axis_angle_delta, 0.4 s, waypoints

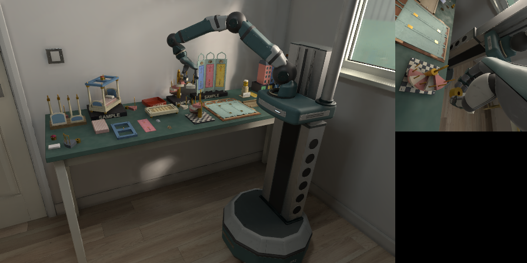R 408 -370 1042, 19 13 -97, -87 48 -11, 18, tips 15 29 124, 21 62 125, 4 62 125. Base. Camera 983 1023 1479, -37 -81 -45, -91 40 3

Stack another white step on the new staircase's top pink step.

position: 0.1 0.0 0.0; rotation: -0.37 0.79 0.48 0.2; gripper: 0.3; thumb: 0.1 1.6 -0.5; index: 0.0 -0.8 -0.2; middle: 0.1 -0.8 -0.3
base: -3.3 0.0 -0.3
